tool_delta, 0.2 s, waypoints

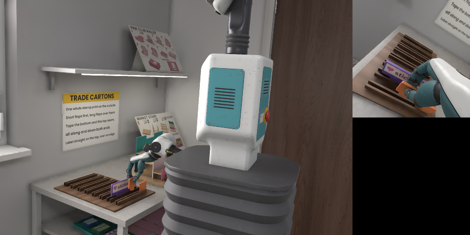R -155 480 1337, -18 98 -9, -83 -11 54, 1, tips 15 43 123, 23 59 125, 6 58 125, -10 42 56, -22 41 51. Base. Camera 575, 1 15 99, 100 -6 0

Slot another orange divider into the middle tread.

R492506471500500500499t502513495i499494498m500494497r500500500l500500500 B500500500
